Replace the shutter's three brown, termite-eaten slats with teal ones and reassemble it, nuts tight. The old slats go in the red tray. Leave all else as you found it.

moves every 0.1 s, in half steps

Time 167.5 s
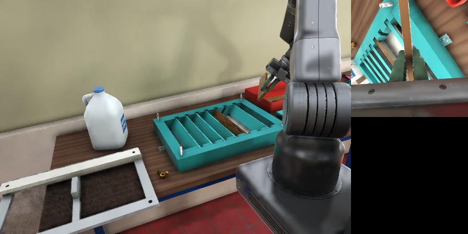C527 R588602498447582521576557468009e591479435

R552504616502560500500
R552504616502560498500
R554502616502560498500
R554502616502560498500
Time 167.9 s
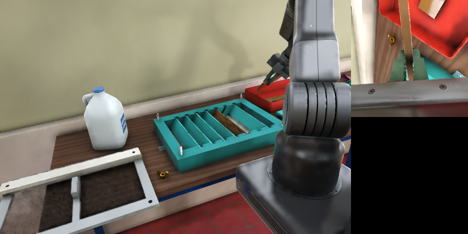C527 R600602524462582542554557438009e593484441

R552504612502560498500
R547512598502554498500
R538526579502544498500
R523556550502526498500
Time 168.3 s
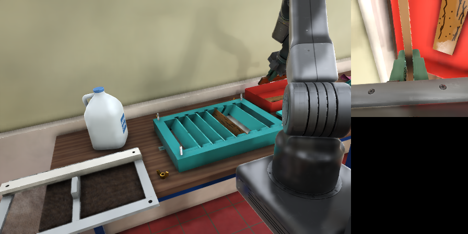C527 R609607543479582553529557423009e592492450

R508582523502512498500
R502584506
R500570500
R500552498500500500500
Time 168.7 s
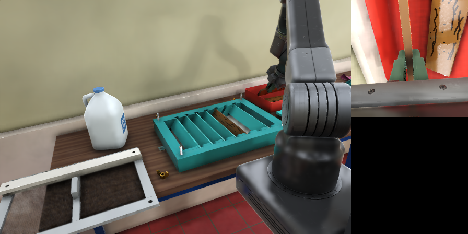C527 R610623545481582554527557423009e594503458

R498536496
R498518498
R500506498
hold
hold
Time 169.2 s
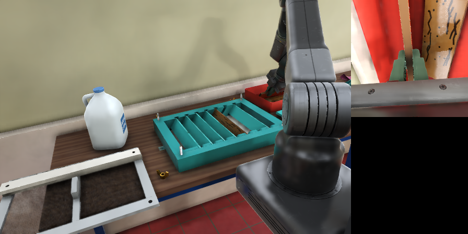C527 R610627545481582555526558423009e594506460

R498500498500500500531
hold
hold
hold
R500500498
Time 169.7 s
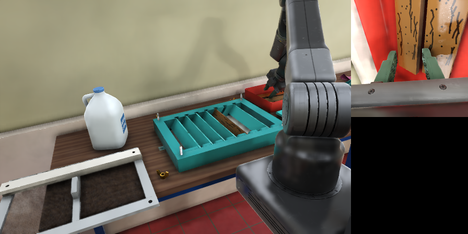C527 R610626545481582555526558423040e594506460

hold
hold
hold
R503504488
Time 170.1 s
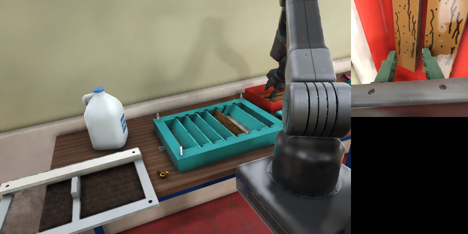C527 R610626545481582555526558423040e594506460

R506504476
R506504472
R506498474
R503476482
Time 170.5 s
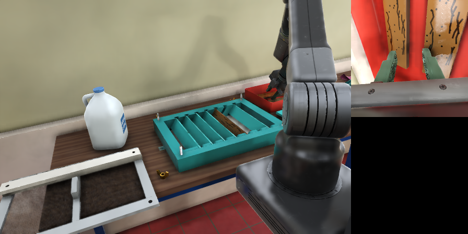C527 R611626539481582554526558423040e596503458

R501448492498500500500
R501426490492500497500
R504420478486502495521
R510444447482504493500
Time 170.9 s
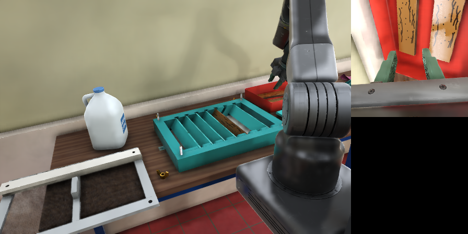C527 R612610536484586549527551419041e593494451

R516476411478504492500
R520496385474504492500
R523502371472504492500
R524504365472504492500
